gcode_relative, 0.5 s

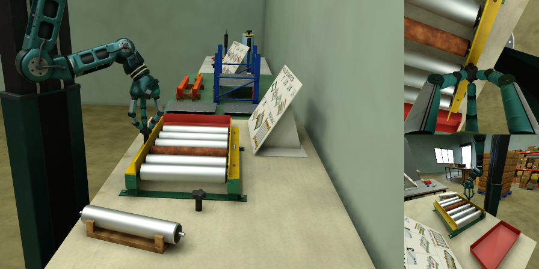R 198 149 149, -1 -1 -100, -95 -33 1, 22, tips 0 -19 152, 16 10 151, -17 10 152. Base. Camera 1078 -814 551, -53 78 -32, 82 57 1

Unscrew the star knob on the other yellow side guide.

G91 G1 X-0.2 Y0.1 Z10.3 A-0.4 B-0.2 C10.5 S22.2
M100 (index) 0.0 -0.6 1.7
